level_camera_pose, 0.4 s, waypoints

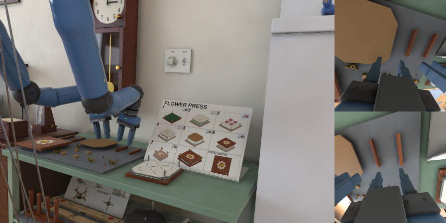R -180 287 1213, -18 98 10, 86 21 -47, 47. L -293 288 1275, 18 98 -10, 86 -21 -47, 47. Base. Camera 1105, 1 12 99, 100 -5 0
R455572553482598510586521453047 L427572569518598490586479453047 B500500500

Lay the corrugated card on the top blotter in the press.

R438572572482598510585521451047 L410572588518598490585480451047
